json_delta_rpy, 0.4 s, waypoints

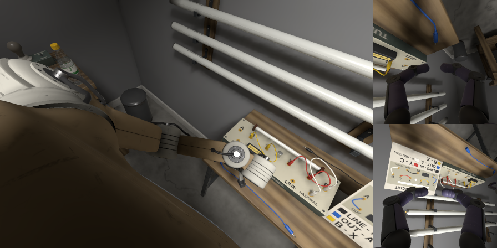R 343 -350 1011, 58 27 -77, -42 91 0, 25, tips 0 -21 130, 0 21 131. L 389 156 851, 33 52 -79, -84 54 0, 20, tips 0 19 130, 0 -18 131. Base. Head 46 53. Camera 67 49 1448, 42 44 -80, 72 -69 0

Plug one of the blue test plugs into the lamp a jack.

{"right": {"position": {"x": -0.3, "y": 0.1, "z": 0.0}, "index": {"index_x": 0.0, "index_y": 0.3, "index_z": -0.1}}, "left": {"position": {"x": 1.4, "y": 9.0, "z": -92.5}, "rotation": {"roll": 0.9, "pitch": -0.5, "yaw": -1.2}, "thumb": {"thumb_x": 0.0, "thumb_y": 0.0, "thumb_z": 0.1}, "index": {"index_x": 0.0, "index_y": 0.0, "index_z": 0.1}}, "base": {"forward": 0.0, "left": 0.1, "turn_left": 0.0}}
